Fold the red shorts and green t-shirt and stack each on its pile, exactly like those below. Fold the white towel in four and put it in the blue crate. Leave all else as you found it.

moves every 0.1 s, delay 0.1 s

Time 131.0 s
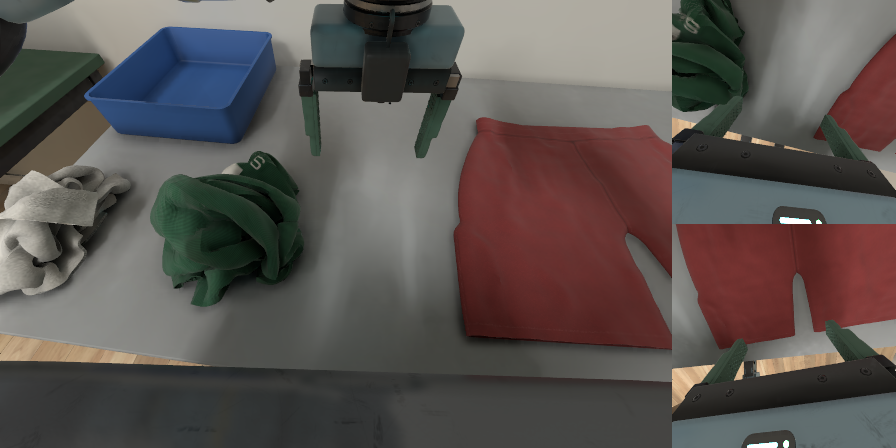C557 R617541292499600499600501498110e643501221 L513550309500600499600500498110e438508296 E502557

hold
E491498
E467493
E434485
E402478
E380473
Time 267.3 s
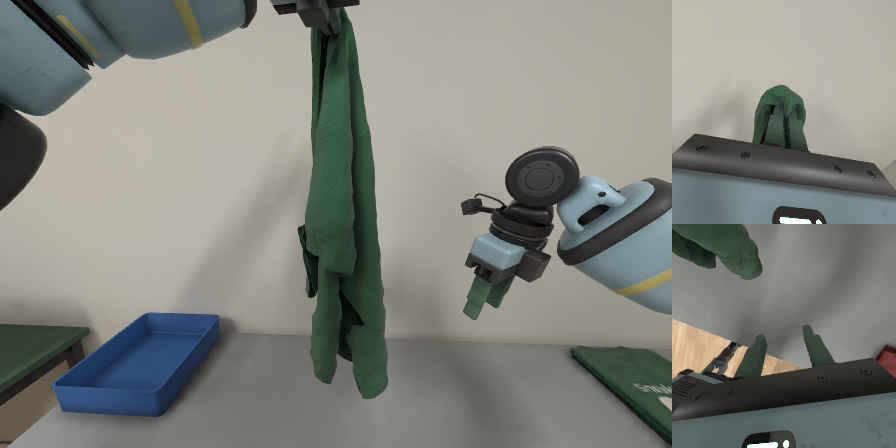C514 R561558340489598518585500553051e613549287 L502448369520508598598500480005e446495280 E503514

hold
hold
hold
hold
hold
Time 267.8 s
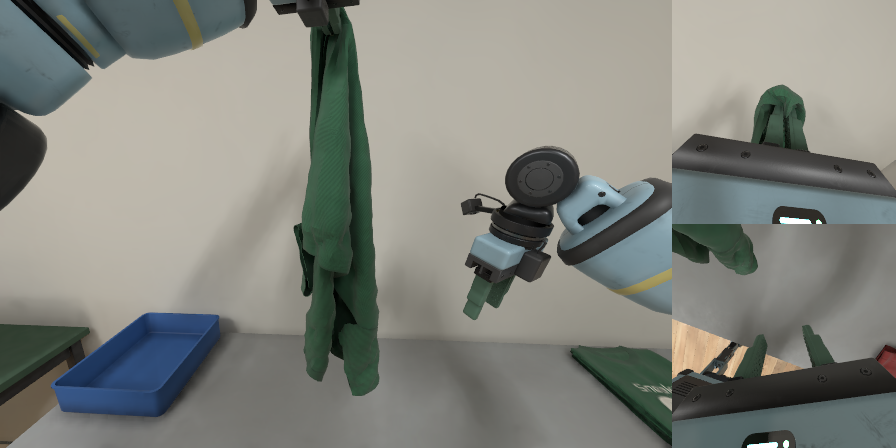C514 R561558340489598518585500553051e613549287 L502448369520508598598500480005e446495280 E503514

hold
hold
hold
hold
hold
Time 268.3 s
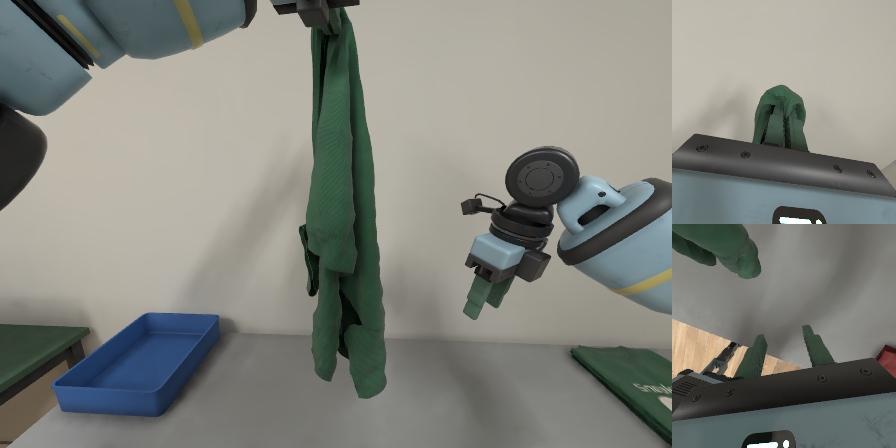C514 R561558340489598518585500553051e613549287 L502448369520508598598500480005e446495280 E503514

hold
hold
hold
hold
hold
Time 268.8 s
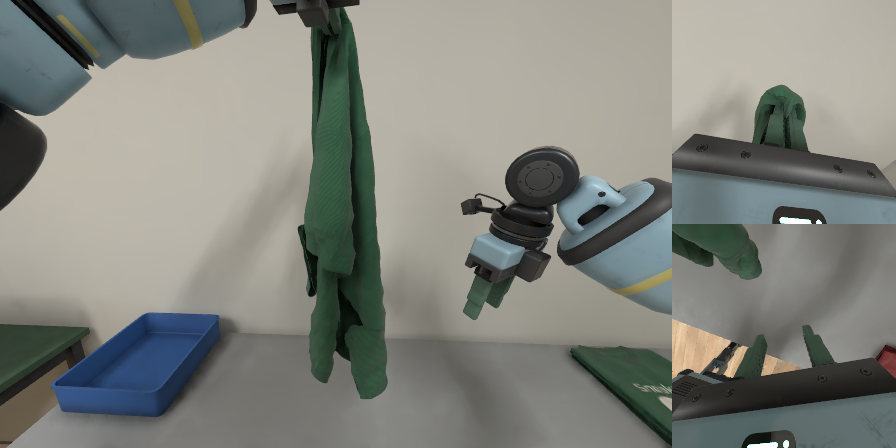C514 R561558340489598518585500553051e613549287 L502448369520508598598500480005e446495280 E503514

hold
hold
hold
hold
hold
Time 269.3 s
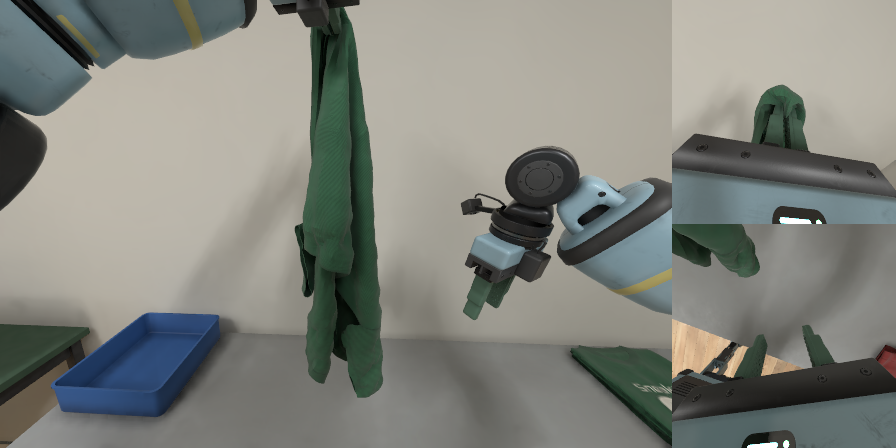C514 R561558340489598518585500553051e613549287 L502448369520508598598500480005e446495280 E503514

hold
hold
hold
hold
hold
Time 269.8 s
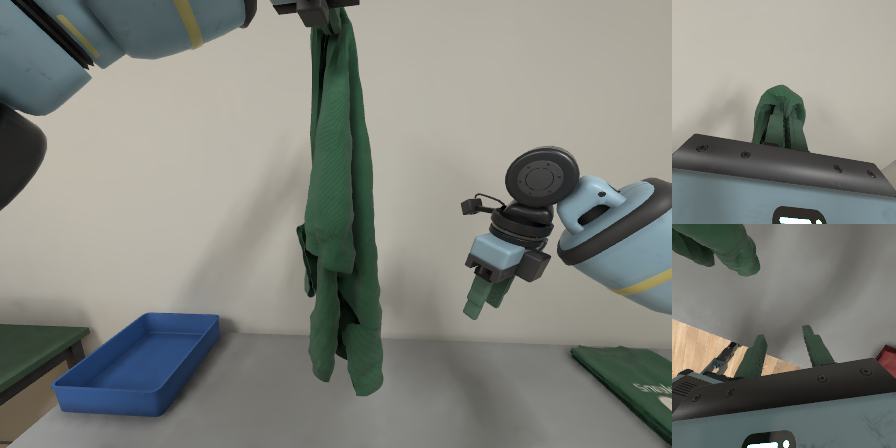C514 R561558340489598518585500553051e613549287 L502448369520508598598500480005e446495280 E503514

hold
hold
hold
hold
hold
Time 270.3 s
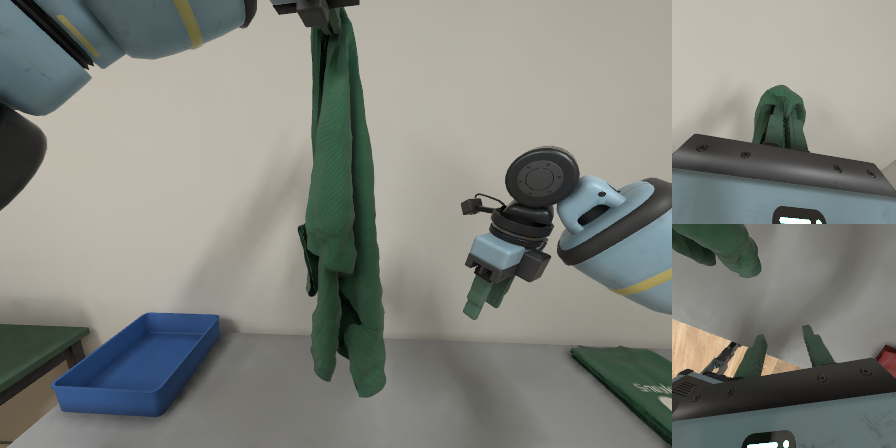C514 R561558340489598518585500553051e613549287 L502448369520508598598500480005e446495280 E503514

hold
hold
hold
hold
hold
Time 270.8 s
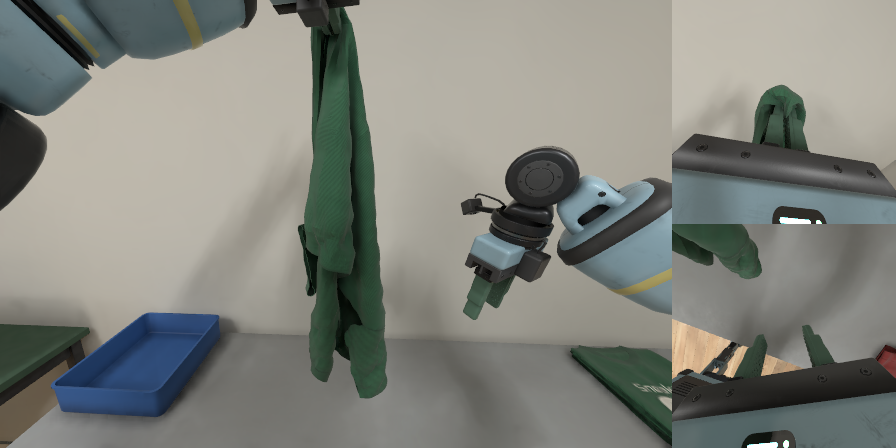C514 R561558340489598518585500553051e613549287 L502448369520508598598500480005e446495280 E503514

hold
hold
hold
hold
hold
hold
